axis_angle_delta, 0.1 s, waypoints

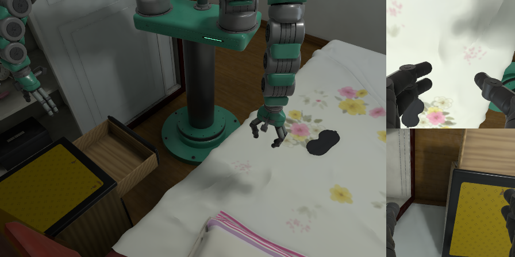R 743 -324 313, -1 0 -100, 9 100 0, 126, tips 0 -75 146, 12 74 147, -12 74 147. L 506 504 251, 1 0 -100, -11 -99 0, 53, tips 0 39 146, 12 -31 147, -12 -31 147. Camera 1240 606 1037, -61 -33 -72, -44 90 -4

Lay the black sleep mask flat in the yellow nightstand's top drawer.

right position: 0.3 -0.4 0.1; rotation: -0.78 -0.59 0.20 0.2
left position: -6.7 4.5 -1.0; rotation: 0.45 0.57 -0.69 0.3; gripper: 2.9; thumb: 0.0 -1.8 -0.4; index: 0.0 1.4 -0.3; middle: 0.0 1.4 -0.3
